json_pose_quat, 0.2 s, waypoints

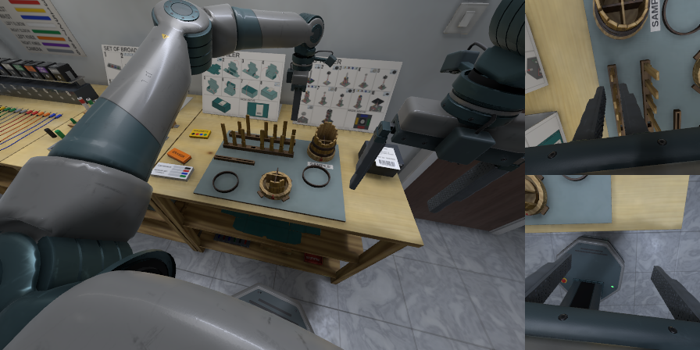R 399 -130 244, 0 0 -100, 0 -100 0, 128. L 754 146 151, -1 0 -100, -98 -17 1, 22. Base. Camera 128 29 521, 60 24 -76, 37 -93 0
{"right": {"position": [0.399, -0.130, 0.244], "rotation": [0.000, 1.000, 0.000, -0.001], "gripper": 0.128}, "left": {"position": [0.754, 0.146, 0.151], "rotation": [0.004, 0.766, -0.643, -0.001], "gripper": 0.022}, "base": [0.000, 0.000, 0.000]}

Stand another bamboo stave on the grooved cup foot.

{"right": {"rotation": [0.001, 1.000, 0.000, -0.001]}, "left": {"position": [0.754, 0.144, 0.127]}}
